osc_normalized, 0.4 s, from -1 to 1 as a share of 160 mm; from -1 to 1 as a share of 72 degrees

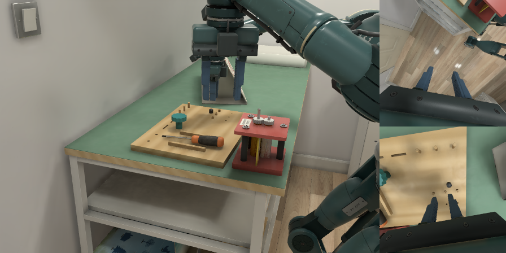R 514 -285 896, -1 0 -100, -7 -100 0, 26. L 420 343 1107, 0 -1 -100, -97 -25 0, 46. Base. Camera 351 989 1310, 18 -90 -39, -98 -20 1

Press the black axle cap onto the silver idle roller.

[0.070, -0.111, -0.127, 0.001, -0.003, 0.000, 0.53, 0.000, 0.000, 0.000, 0.000, 0.000, 0.000, 0.16, 0.000, 0.000, 0.000]
